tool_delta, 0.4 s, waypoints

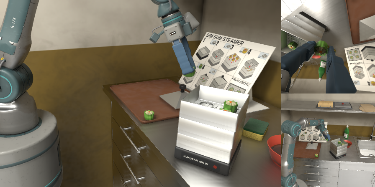R 162 218 776, 40 91 -12, 29 -1 96, 35. Camera 446, 1 37 93, 100 -2 0

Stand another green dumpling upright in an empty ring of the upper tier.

R463404518509497519499
